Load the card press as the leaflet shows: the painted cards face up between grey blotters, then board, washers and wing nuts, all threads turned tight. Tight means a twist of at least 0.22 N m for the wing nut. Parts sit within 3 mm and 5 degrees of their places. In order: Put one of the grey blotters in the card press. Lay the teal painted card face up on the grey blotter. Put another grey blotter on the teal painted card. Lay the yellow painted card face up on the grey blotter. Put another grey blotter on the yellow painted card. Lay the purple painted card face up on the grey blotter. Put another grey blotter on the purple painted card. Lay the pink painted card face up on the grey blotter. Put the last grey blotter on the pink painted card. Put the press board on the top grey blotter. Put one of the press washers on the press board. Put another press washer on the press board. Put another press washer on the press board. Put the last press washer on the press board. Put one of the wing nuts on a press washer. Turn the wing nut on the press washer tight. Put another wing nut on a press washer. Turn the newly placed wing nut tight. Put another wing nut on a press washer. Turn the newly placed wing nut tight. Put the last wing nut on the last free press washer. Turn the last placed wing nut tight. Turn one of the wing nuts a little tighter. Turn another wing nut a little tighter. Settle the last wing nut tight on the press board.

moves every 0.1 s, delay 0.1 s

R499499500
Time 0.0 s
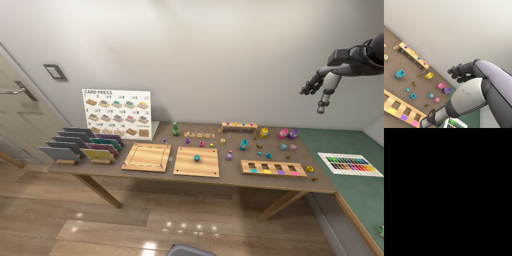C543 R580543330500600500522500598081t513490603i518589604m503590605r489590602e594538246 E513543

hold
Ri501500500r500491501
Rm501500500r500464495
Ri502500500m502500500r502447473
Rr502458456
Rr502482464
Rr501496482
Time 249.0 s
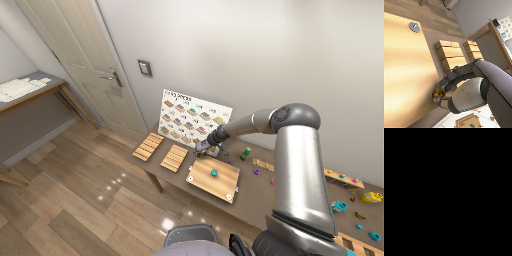C549 R510654340500600500400500502017t512525605i520554605m505555606r492534556e558553306 E495549

R499499500501581500500
R500500500500581499500e537532489
R501499500500581499500t501503499
R501499501500581499500
R501499501501582499500t502503499m501498499
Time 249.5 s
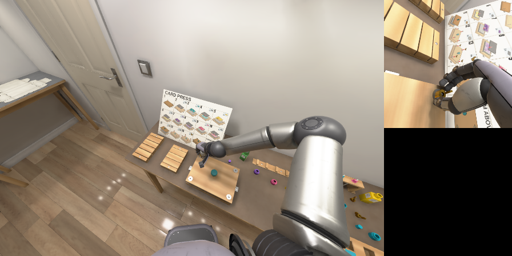C549 R509654341500600499456501590017t511524604i520554605m505555605r492534556e572559300 E495549

R500499502501582499500
R500499502502581499500t502502500e456524522
R500499501502581499500t502503500i500499500m499498500
R500499501501581499500t502508498i500497499m499497499r500500498
R500499500501581499500t502509497
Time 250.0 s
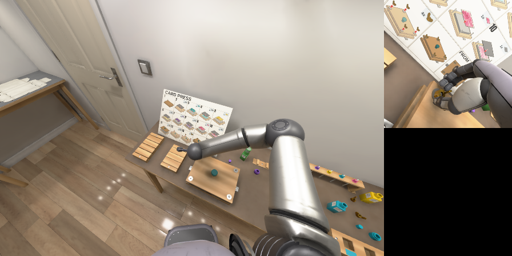C549 R510654342499600500559501581017t512524605i520553605m506554605r492534556e560568308 E495549

R500499500500581499500t501508498r500500497
R501499500500582499500t501506499
R501499500500582499500r500500498e471521503
R501499499500582499500t502505499r500500498e474513502
R501499499500581499500t502504499i500501501m500499500
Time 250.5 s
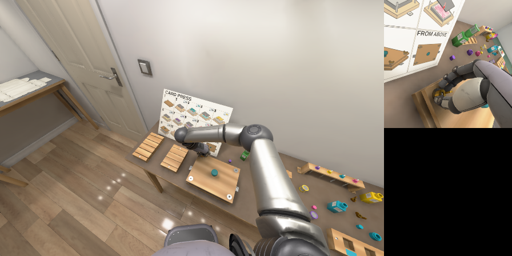C549 R511654342500600500599500485013t511526604i520551604m505553605r492534552e546577311 E495549

R501499499501581500500t502502499r500501499
R501499499501581500500i500501501
R501499498501582500500t501500500i500501500m500499500r500500501
R500500498500582500500r500500502
R500500498500582500500m499500500
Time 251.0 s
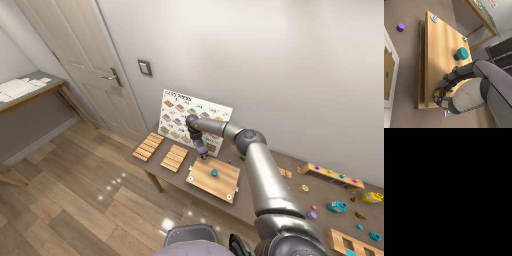C549 R511654341500600501533501406015t511526604i520552605m506554605r492534551e544583311 E495549

R499500498500582500500i500501500r500500502
R499499498500582500500m500499500
R498499498499582500500
R498499498500582501500t501501500i500499500m500497499
R497500498500582501500r500500499
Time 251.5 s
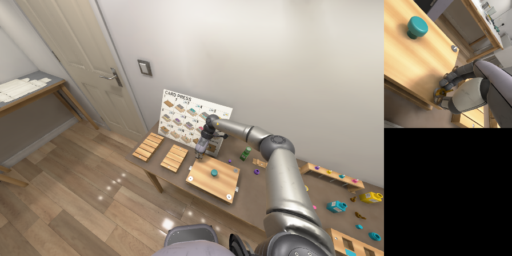C549 R511654341501600501432501427015t512526604i520553605m506555606r492534553e563584306 E495549

R497499499500580501500m500498499
R497499499500571501500
R497499500501561501500e522469486
R496499500501552501500i500501500
R496499499501542502500t501500500r500500501e488444508
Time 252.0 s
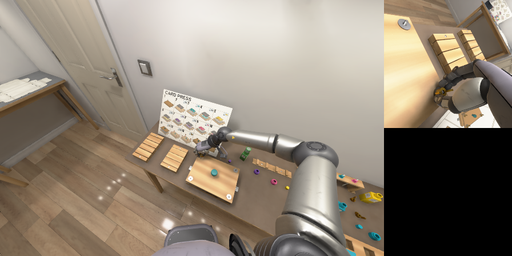C549 R510655341502600500401502516014t512527604i520552605m506555605r492534552e581578296 E495549

R492500495499531503500e462432520
R497499497499524502500
R501498500500520500500t502503500i500499500
R506497504501515499500t503501500i500500501r500499502
hold
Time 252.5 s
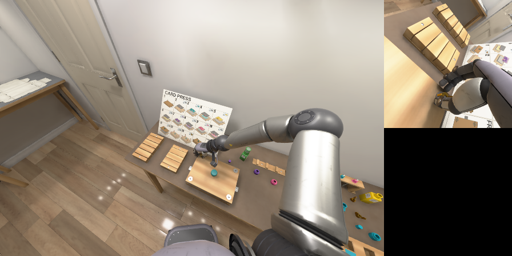C549 R508655339499600499415500552016t511525605i520553605m506553605r492534553e567554301 E495549

R504498502501504499500i500501500m500500501
hold
hold
hold
R497500498500495500500t500498500i500502500m499502499
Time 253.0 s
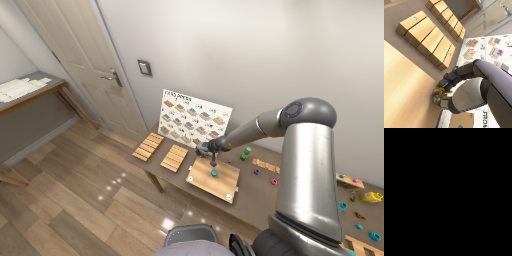C549 R510654340500600500418500557016t513525604i520554605m506554606r492533555e560548303 E495549

R497499498500489500500e539529492
R498494499500480500500m500502500e563550482
R501487500500472500500e564559477
R504476501500470500500
R505468500501472500500
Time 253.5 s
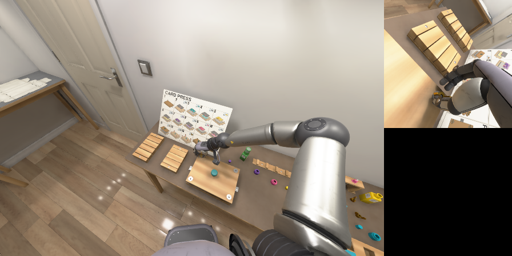C549 R509653340500600500408501539020t513523604i520556605m505556605r492533555e574559299 E495549

R502466500501480501500
R499469499
R499478499
R499487499
hold
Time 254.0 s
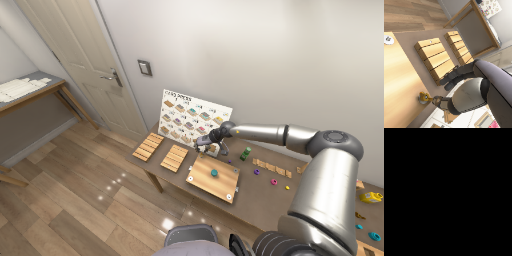C549 R510642340500600501402500518020t513523604i520556605m505556605r492533555e582565294 E495549

hold
hold
R499499499
B496495495
B487486487
B477475476
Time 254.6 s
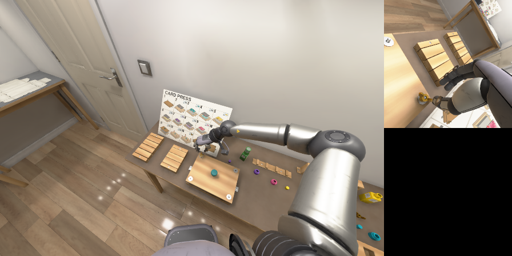C549 R510641340500600500402500518020t513523604i520556605m505556605r492533555e583564294 E495549

B468466467
B461459460
B457455456
B455454455
B457456456
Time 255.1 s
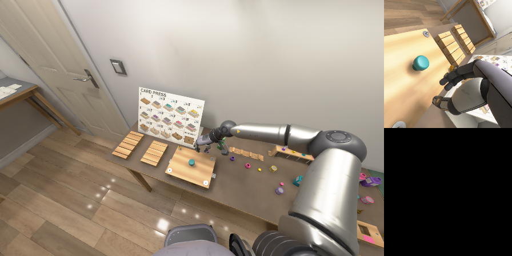C549 R510641340500600500402499518020t513523604i520556605m505556605r492533555e583564293 E495549

R498499500500500499500 B461460459
B468466465
R497500501 B476474474
B485484485
hold
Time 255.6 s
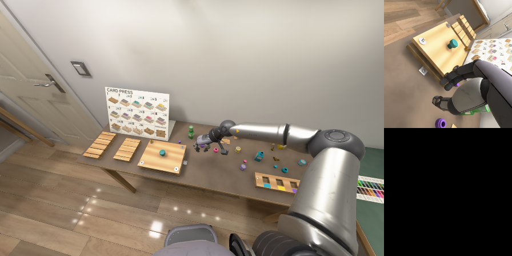C548 R509641341500600500402500518020t513523604i520556605m505556605r492533555e581564295 E495549

hold
hold
hold
hold
hold
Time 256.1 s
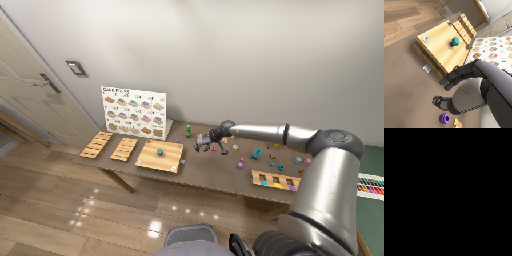C549 R510641340500600500402500518020t513523604i520556605m505556605r492533555e583564294 E495549

hold
hold
hold
hold
R509500498500495500500t500497500i500502500m500502500
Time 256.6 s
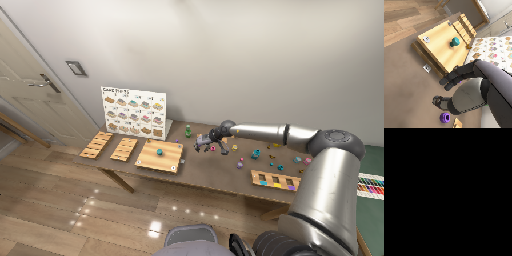C549 R510641340500600500402500518020t513523604i520556605m505556605r492533555e582564294 E495549

R520501497500489500500
R538503495500479500500m500502500
R555505493500470500500
R569506491500461500500
R578507490500456500500
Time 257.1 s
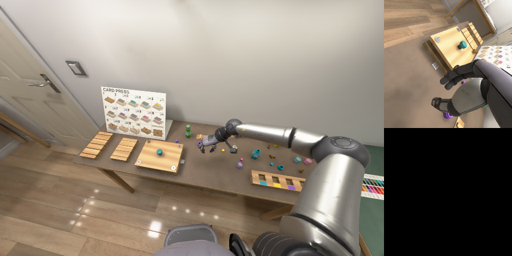C549 R520642339501600500400501501025t513521604i520558605m506558605r492533555e586568291 E495549

R583507489500453500500
R585507489499452500500
R586507489499451500500
R587507489499451500500
R587508489499451500500
